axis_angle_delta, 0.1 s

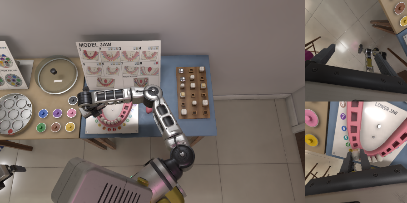R 485 -53 109, -1 -1 -100, -9 -100 1, 21. L 414 375 259, 0 0 -100, 0 -100 0, 110. Base. Camera 60 -99 1207, 26 -19 -95, -61 -79 -1

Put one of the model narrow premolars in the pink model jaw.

right position: 0.2 0.1 -0.3; rotation: 0.37 -0.35 0.86 0.9; gripper: 0.0
left position: 0.0 0.0 0.0
base: 0.0 0.0 0.0
